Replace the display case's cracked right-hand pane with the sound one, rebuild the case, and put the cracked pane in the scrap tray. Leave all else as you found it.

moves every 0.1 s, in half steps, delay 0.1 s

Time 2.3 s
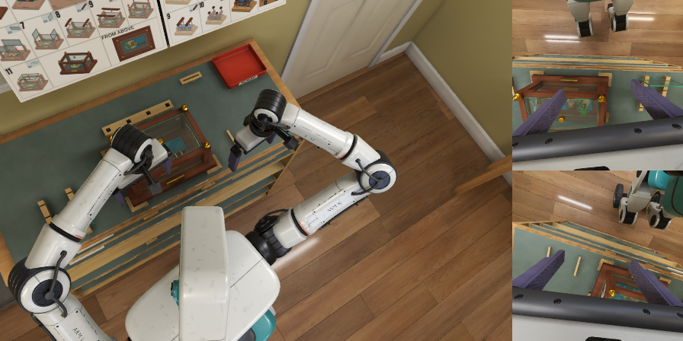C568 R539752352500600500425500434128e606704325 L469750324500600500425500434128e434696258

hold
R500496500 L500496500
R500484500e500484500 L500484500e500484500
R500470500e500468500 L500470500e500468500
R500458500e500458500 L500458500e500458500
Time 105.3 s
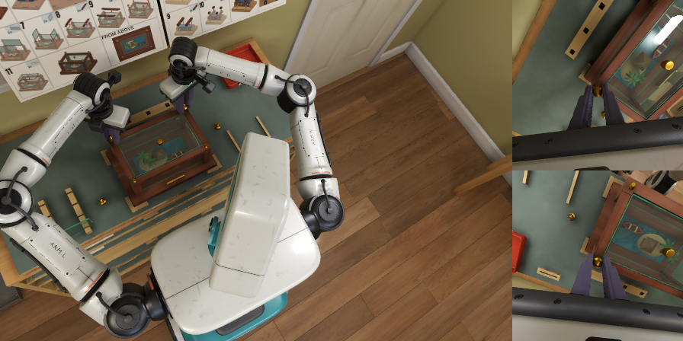C568 R490769394501600500431500427019e562711378 L441769364500600500597500477019e413698294

R500490500 L500490500
R498490500 L500490500
L500494500
L500498500
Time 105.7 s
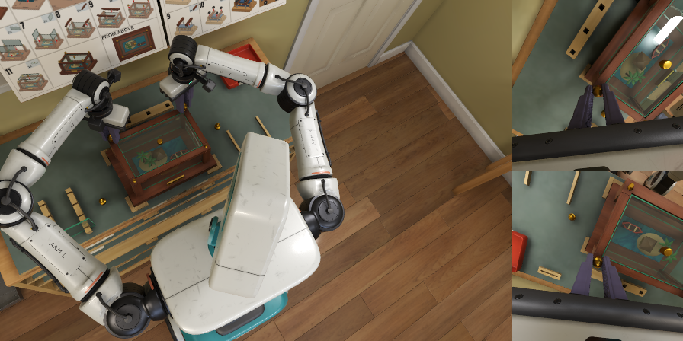C568 R490767394500600500431500428019e562710378 L441767364500600500597500477019e413697294

hold
R502500500
R506498503 L499498496
R523488507500504500500 L485486476
R545476512500508500500 L470476454
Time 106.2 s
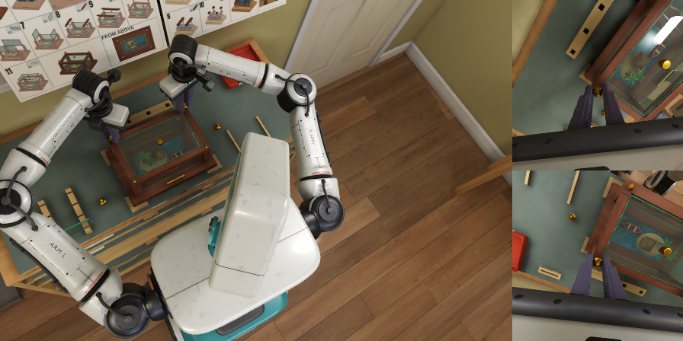C568 R491767394501600500431500428019e564710378 L440767363500600500597500477019e412696292

R569480515500514500500 L455482429
R586490520500518500500e582494505 L447496416
R594498525500520500500e587496502 L448524418
R596500525498520500500 L455552429
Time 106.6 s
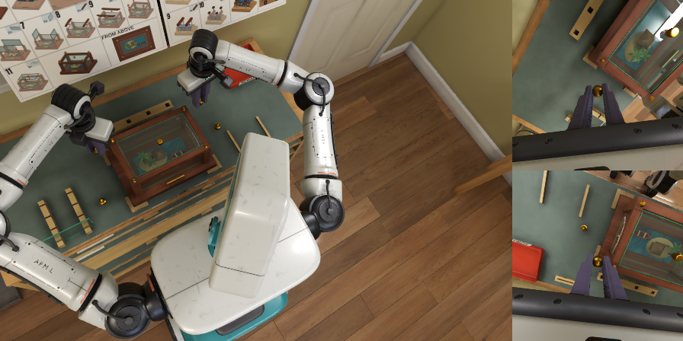C568 R504763397500600501424500435019e576709379 L432764350500600501597500477019e404696279

R594510525498520500500 L472582456
R588522522500520498500 L488600482
R568548519500522498500 L499608496e493536507
R543574512498522500500 L500606500e496534512
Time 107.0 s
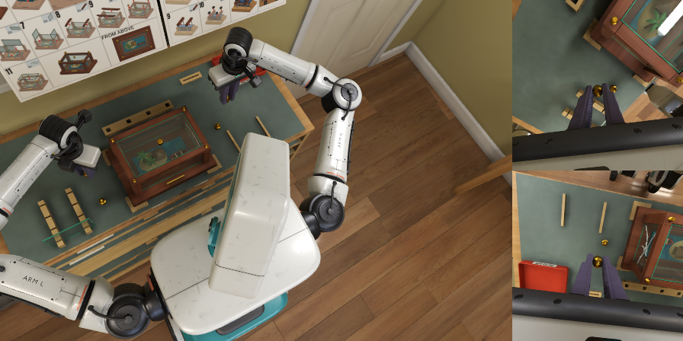C568 R524765403500600500415500447019e594711378 L425780339500600500597500477018e398704270

R522590505500520500500 L500592502
R506596501500518498500 L498574500
R500596500500518500500 L500548500
R500594500500516500500 L500526500
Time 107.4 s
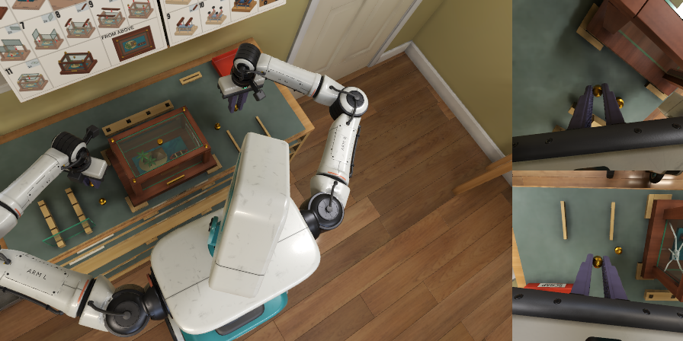C568 R530787404501600500407500463019e600721377 L425802339500600499597500477018e398712273

R500576500502514500500e500522500
R500556500502510500500 L500502500500500500516
R500534502
R500522500
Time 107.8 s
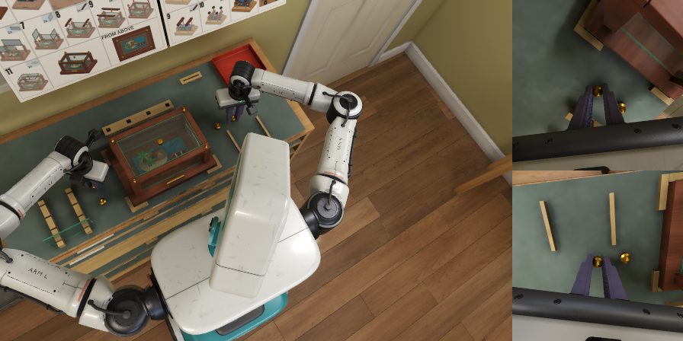C568 R531801404501600500404501471019e600725377 L425804339500600500597500477018e398713274

hold
R500502500500500500515
hold
hold
